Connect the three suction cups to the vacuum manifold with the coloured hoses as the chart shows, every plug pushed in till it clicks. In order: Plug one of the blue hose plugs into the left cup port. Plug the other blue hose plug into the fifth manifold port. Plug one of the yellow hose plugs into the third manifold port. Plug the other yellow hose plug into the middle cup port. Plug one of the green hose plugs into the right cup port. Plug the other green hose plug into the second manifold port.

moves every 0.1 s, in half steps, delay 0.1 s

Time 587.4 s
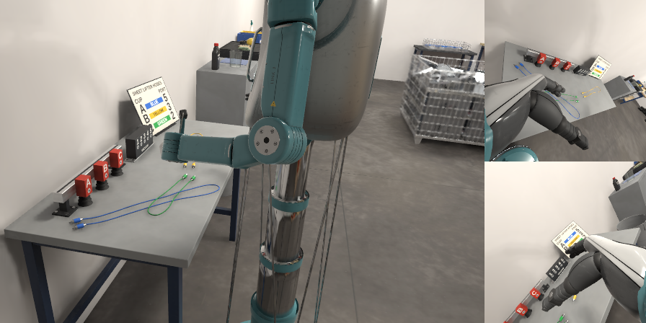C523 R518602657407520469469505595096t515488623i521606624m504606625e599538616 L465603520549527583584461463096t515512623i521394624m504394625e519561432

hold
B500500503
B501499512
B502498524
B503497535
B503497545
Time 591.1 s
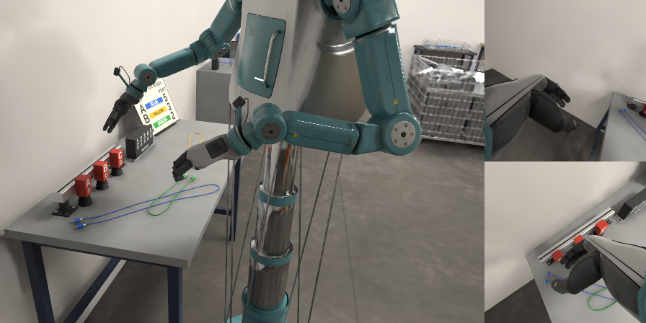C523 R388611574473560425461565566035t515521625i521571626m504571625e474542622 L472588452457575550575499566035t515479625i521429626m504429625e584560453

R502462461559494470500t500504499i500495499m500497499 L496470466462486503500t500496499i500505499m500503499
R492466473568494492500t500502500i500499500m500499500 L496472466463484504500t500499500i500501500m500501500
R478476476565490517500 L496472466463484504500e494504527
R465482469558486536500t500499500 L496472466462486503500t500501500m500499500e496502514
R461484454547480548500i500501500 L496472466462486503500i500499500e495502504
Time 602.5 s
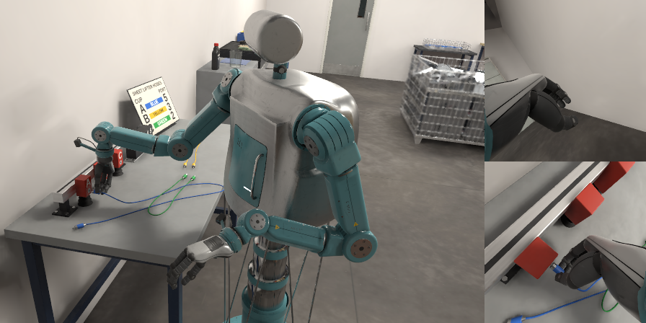C523 R377674570488579440515562577007t515534624i520558625m504555625e452627579 L470651431447582478555553565030t515476624i521431626m504431625e581639462

R487498501501504498500
R486496500499504497500
R482494502499504497500
R479494503498504499500
R477494502500504500500
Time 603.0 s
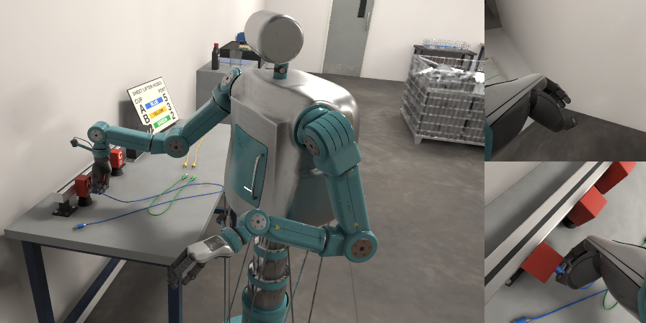C523 R374673570488579440518561577007t513534624i520558625m504555625e449624578 L470651431447582478555553565030t515476624i521431626m504431625e581639462

R476492500500504500500
R473490501
R476492500501502503500
hold
R483492500499502504500
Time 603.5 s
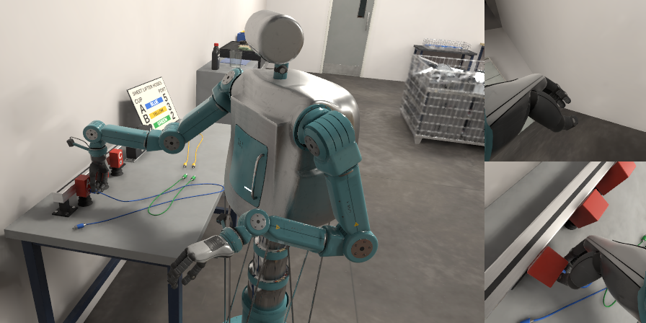C523 R373673570490579440522561576007t511535624i520559625m503556626e445620577 L470651431447582478555553565030t515476624i521431626m504431625e581639462

hold
hold
R488494499
R496494499
R503496499
R510496499
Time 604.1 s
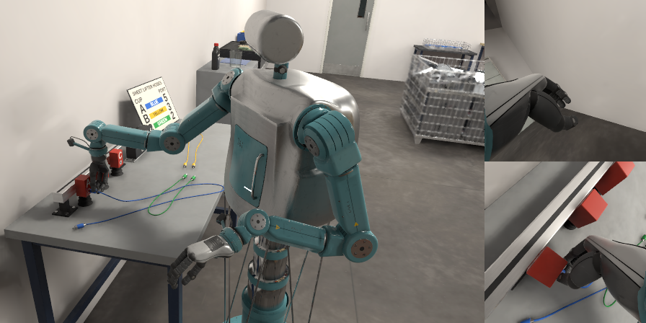C523 R373673571489579440522561576007t512535624i520559625m504557626e446621577 L470651431447582478555553565030t515476624i521431626m504431625e581639462

R510496499
hold
hold
R503500499
R500500500t502512496i500492497m500497498
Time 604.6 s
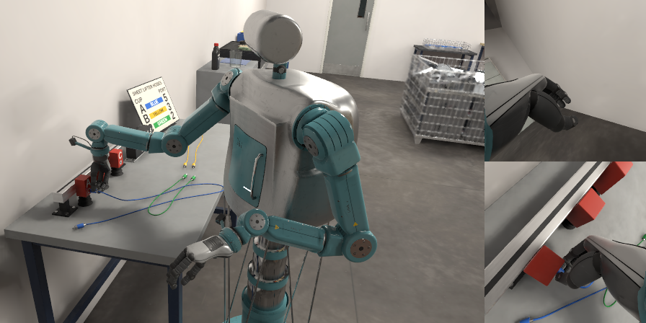C523 R374672571487579440521561576007t514535624i520558625m504555626e448623578 L470651431447582478555552565030t515476624i521431626m504431625e581639462

R501498503t501499499i501503499m500507499
R503490507t501491500i501510500m500512500
R512468518t501489500i501510500m500513500
R523450520502498504500i500508501
R538458490514488519500t500496500i500503500m500503500
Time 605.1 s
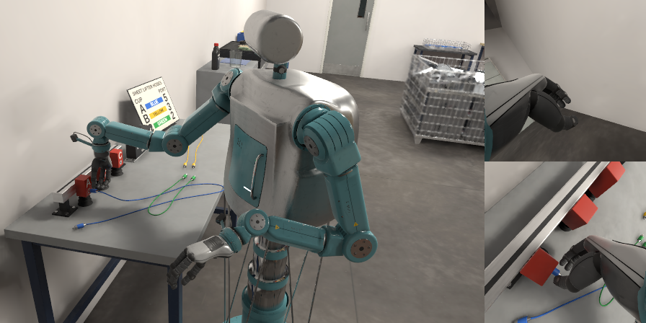C523 R375668573487579440521561576027t515526624i521568625m504568625e448623579 L470651431447582478555552565030t515476624i521431626m504431625e581639462

R552474451524480533500e582564497
R557490423531474543500
R555504407538468547500
R537520402541466550500
R510532403544466549500
